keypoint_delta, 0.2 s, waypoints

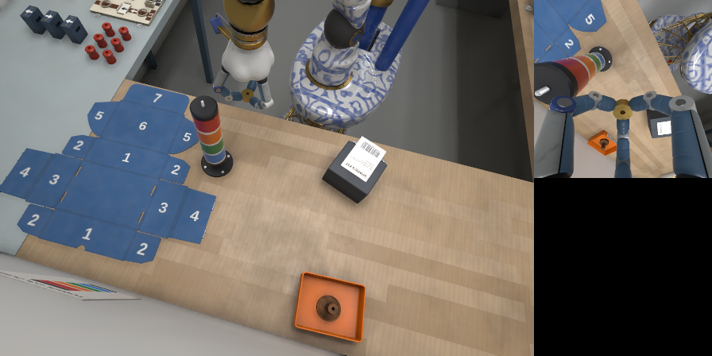R -14 472 384, -1 100 0, 98 1 18, 21, tips 0 -19 132, 16 9 132, -15 9 132. Base. Camera 718, 5 92 39, 100 -5 0

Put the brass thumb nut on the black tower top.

R436454471517501496483501508t500504498i492496496m507496496 B500500500
